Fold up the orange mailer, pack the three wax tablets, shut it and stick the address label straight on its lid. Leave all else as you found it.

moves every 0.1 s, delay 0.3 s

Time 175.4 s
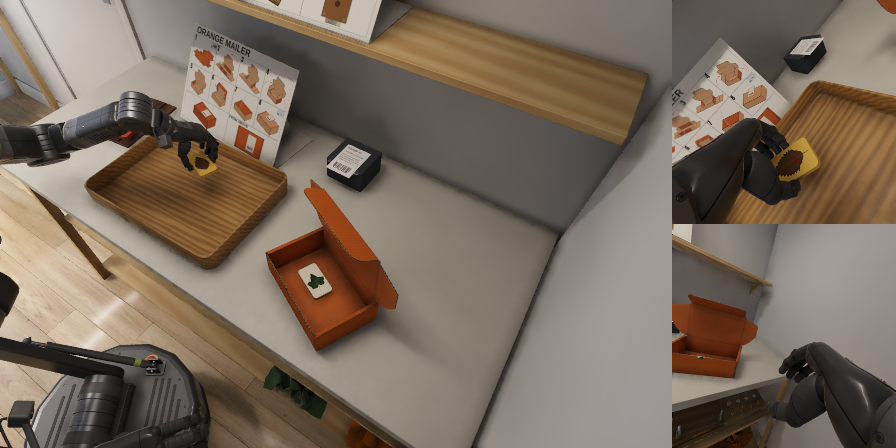C551 R447668291541579546586450508042t515519624i521575625m504576625r488576622l473578609e359631204 L419691458499600500419499441045t515486625i521426625m504426626r488426622l473430609e327672454

L543499462499502499500
L543498464
L544498463
L543498463500501500500
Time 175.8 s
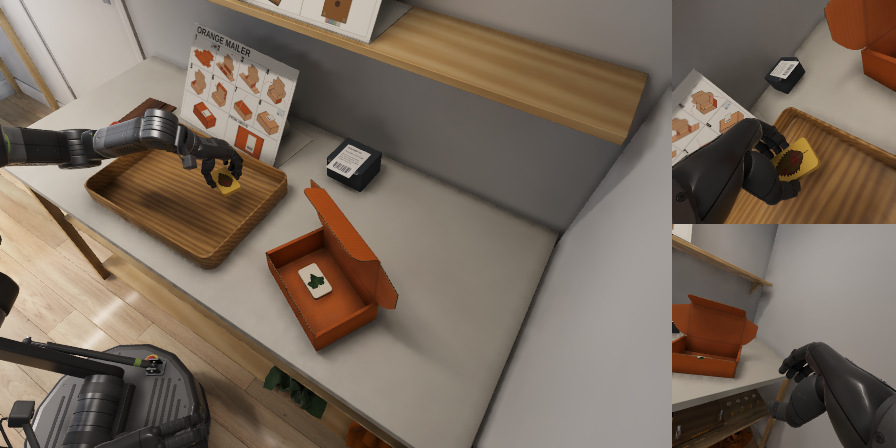C551 R447669291541579546586450508042t515519624i521575625m504576625r488576622l473578609e359631204 L437691442499600500417500444045t515486625i521426625m504426626r488426622l473430609e348674451

L542498463500502500500
L541498463
L540499461500501499500
L538499458
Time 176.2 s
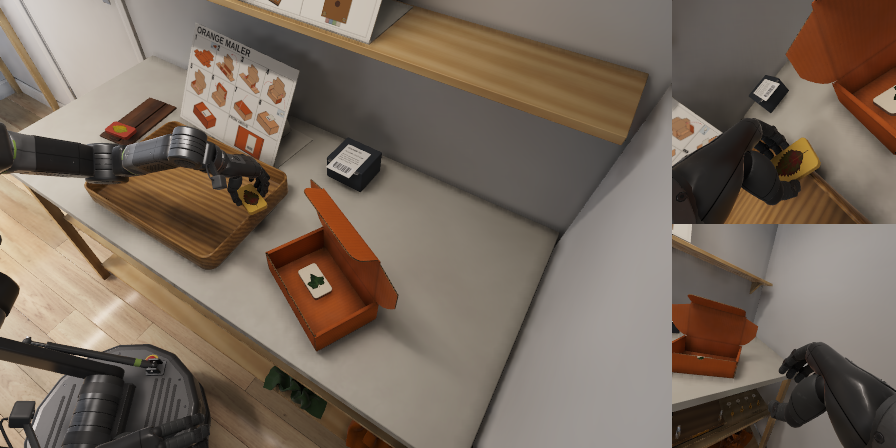C551 R447669291541579546586450508042t515519624i521575625m504576625r488576622l473578609e359631204 L455691427500600500416499446045t515486625i521426625m504426626r488426622l473430609e368676440

L536499457500501499500
L535499458
L534500457
L532505457
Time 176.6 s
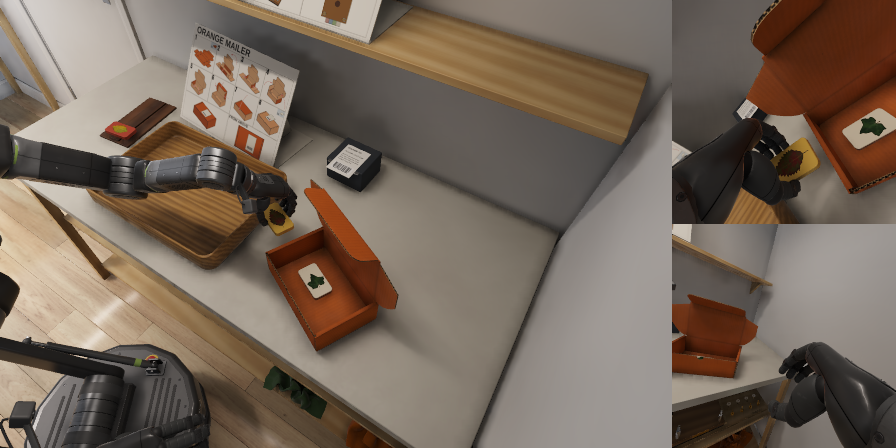C551 R447669291541579546586450508042t515519624i521575625m504576625r488576622l473578609e359631204 L472690410499600500415499447045t515486625i521426625m504426626r488426622l473430609e385673426

L529512460500501499500
L521525472500502499500
L511536485499502499500t501481497i499510498r500503499
L503540496499501499500
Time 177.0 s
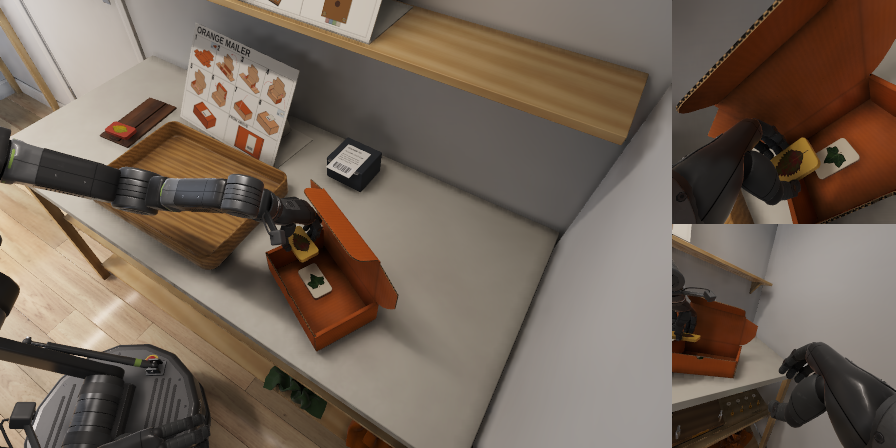C551 R447669290541579546586450508042t515519624i521575625m504576625r488576622l473578609e359631204 L487691392499600500415499448045t515486625i521426625m504426626r488426622l473430609e397667410

L500535500
L499524502
L498514501t500486498i500507499m500505498r500501500
L498506501t500495500i500502500m500502500
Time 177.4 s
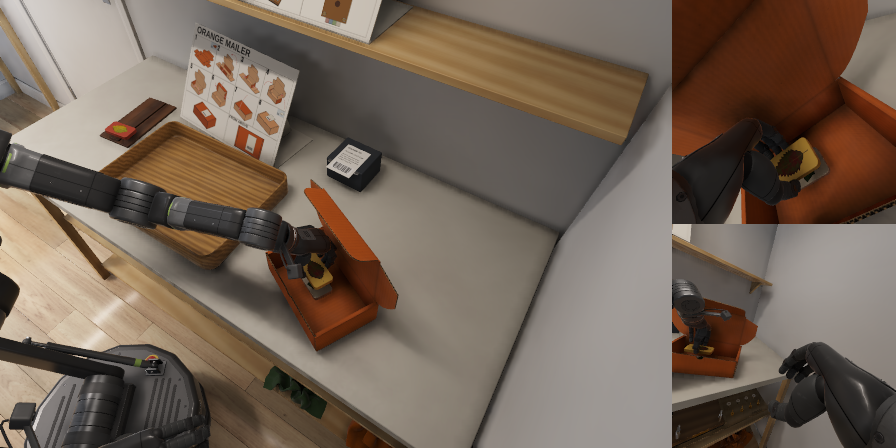C551 R447669290541579546586450508042t515519624i521575625m504576625r488576622l473578609e359631204 L494704383500600500413500450045t515486625i521426625m504426626r488426622l473430609e399667401

Lt500501500i500499500m500499500r500499500l500499500
Lt500501500i500499500m500499500r500499500l500498500
Lt500501500i500498500m500498500r500498500l500497500
Lt500502500i500498500m500497500r500497500l500497500
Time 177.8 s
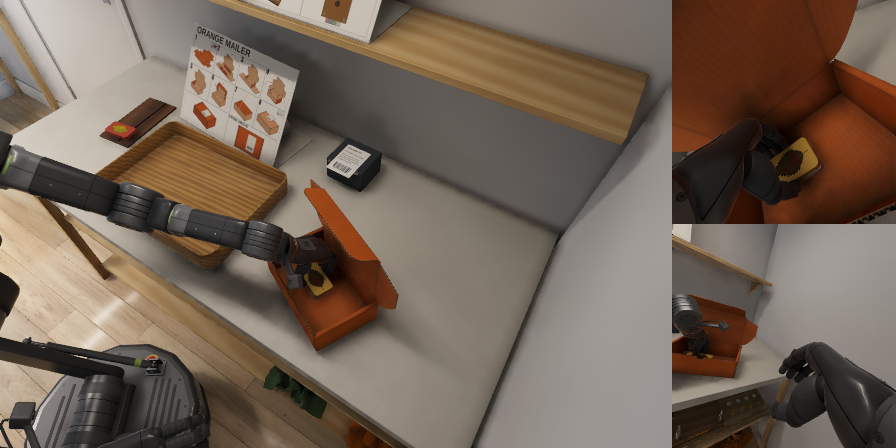C551 R447669290541579546586450508042t515519624i521575625m504576625r488576622l473578609e359631204 L493712384500600500413500450046t515487625i521426626m504426625r488426622l473430609e398669401

Lt500505500i500493500m500493500r500492500l500493500
Lt500506500i500491500m500490500r500490500l500485500
Lt500503500m500493500l500488500
Lt500500499
Lt500499500l500497500
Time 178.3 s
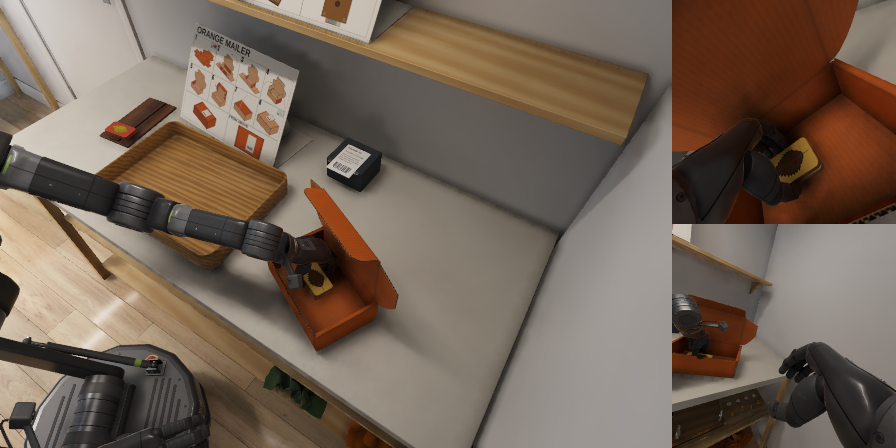C551 R447669290541579546586450508042t515519624i521575625m504576625r488576622l473578609e359631204 L493712384500600500413500450054t515490625i521422626m504422626r487422622l473426609e398669401

Lt500499500
hold
hold
hold
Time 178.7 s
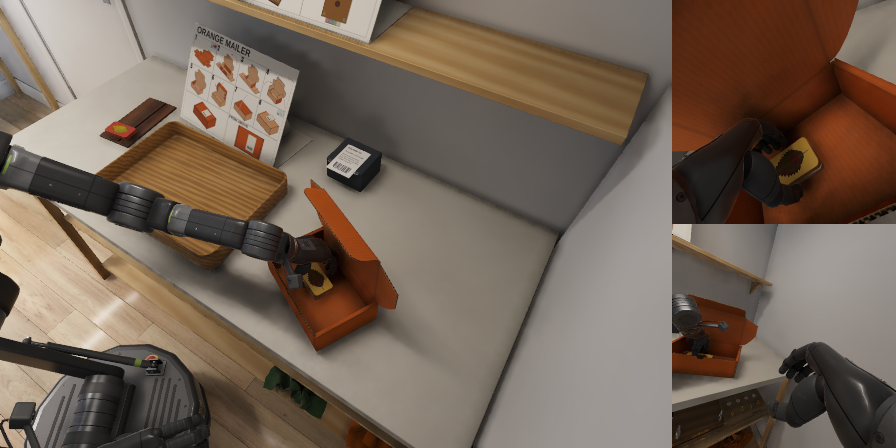C551 R447669290541579546586450508042t515519624i521575625m504576625r488576622l473578609e359631204 L493712384500600500413500450063t515492624i521415626m504415626r487414622l473413610e398669401

hold
L499499501
L498499502
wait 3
L497484500
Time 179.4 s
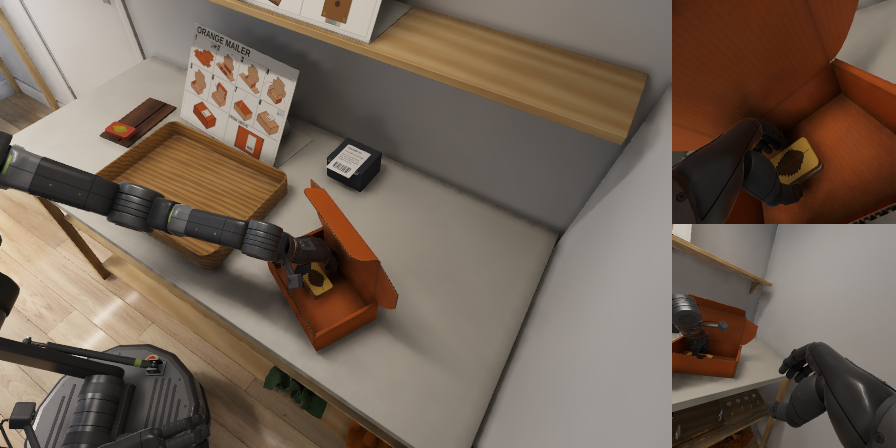C551 R447669290541579546586450508042t515519624i521575625m504576625r488576622l473578609e359631204 L493712384500600500413500450063t515492625i521415626m504415626r487414622l473412609e397669401

L496467500e504493507
L493454505500500500500
L489453513500498501500
L479467527500498501500
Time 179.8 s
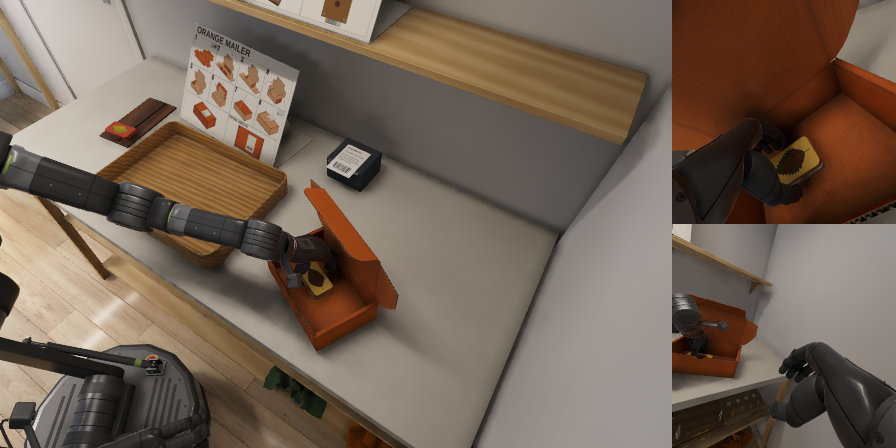C551 R447669290541579546586450508042t515519624i521575625m504576625r488576622l473578609e359631204 L493710384500600500413500450063t515492625i521415626m504415626r487414622l473412609e397669401

L471482540500498501500
L465494547
L464498547500499500500
L462500545500499500500
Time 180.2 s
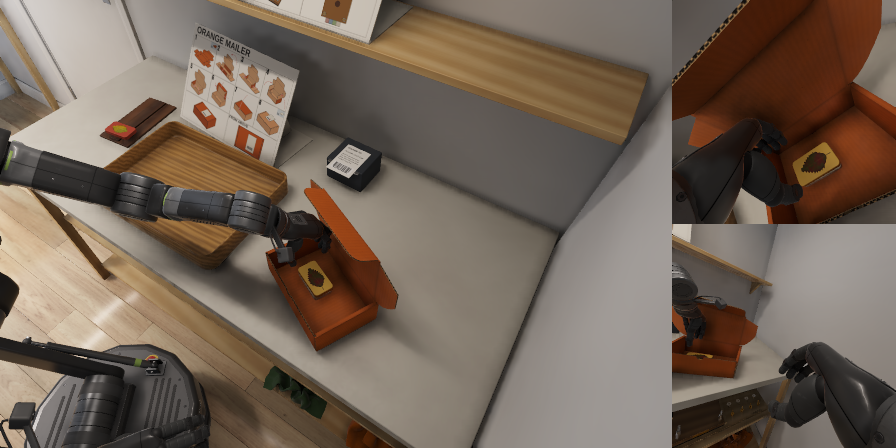C551 R447669290541579546586450508042t515519624i521575625m504576625r488576622l473578609e359631204 L488692389500600500414500448063t515492625i521415626m504415626r487414622l473412609e397667408

L461500545e467509539
L460499543500499501500
L459500542500498501500
L458500540
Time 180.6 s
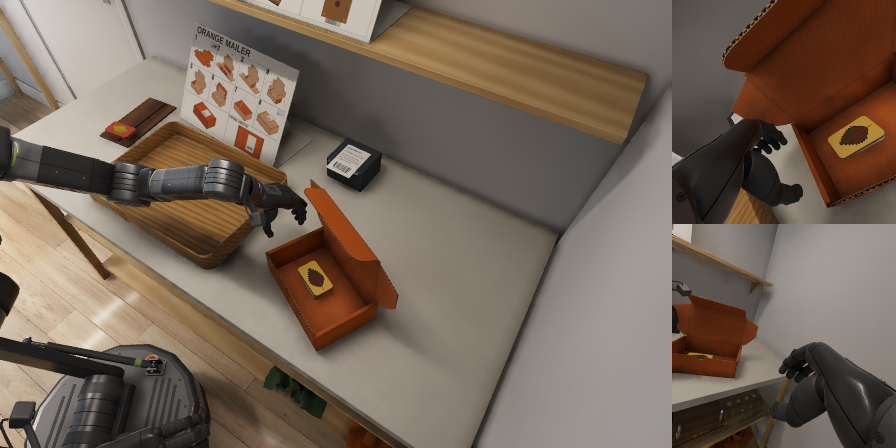C551 R447669291541579546586450508042t515519624i521575625m504576625r488576622l473578609e359631204 L473691408501600500415501447063t515492625i521415626m504415626r487414622l473412609e385674423

L457500540500498501500
L457500539
L457501538500498500500
L457500537
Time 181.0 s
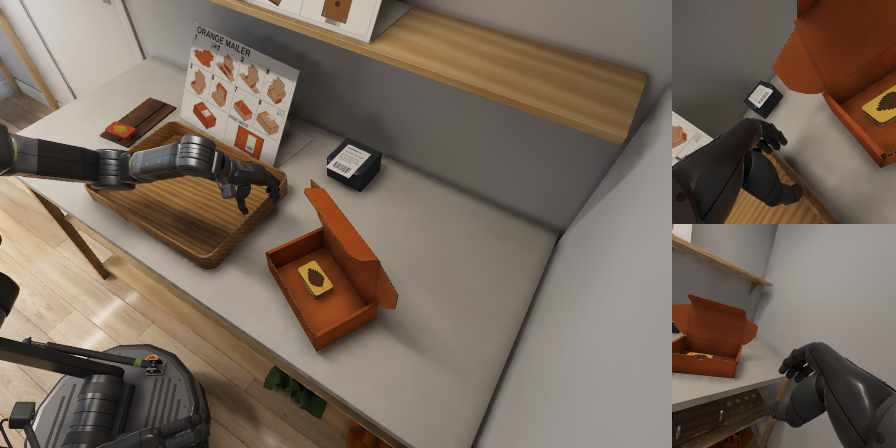C551 R447669291541579546586450508042t515519624i521575625m504576625r488576622l473578609e359631204 L456691425500600500416500445063t515492625i521415626m504415626r487414622l473412609e369676438

L457500537500498501500
L457500538500498501500
L458500539500497501500
L458499540500496500500
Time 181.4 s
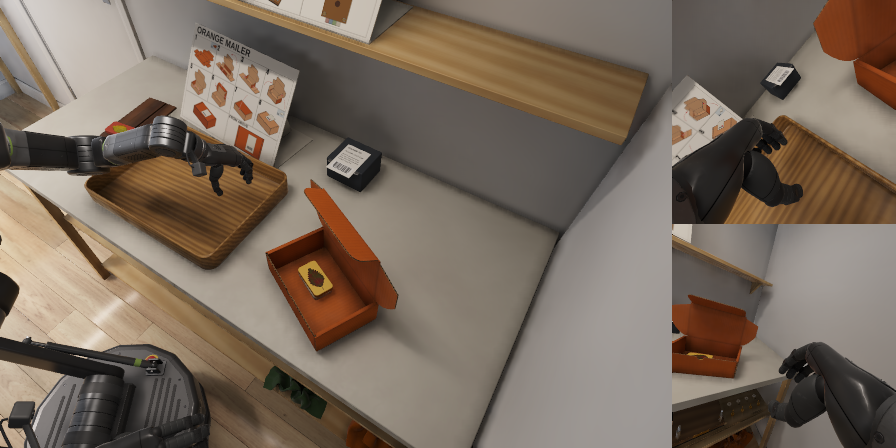C551 R447669291541579546586450508042t515519624i521575625m504576625r488576622l473578609e359631204 L438691441501600500418501443063t515492625i521415626m504415626r487414622l473412609e349675450

L459499539500495500500
L458500540500494501500
L460500539501494501500
L459500539501494501500
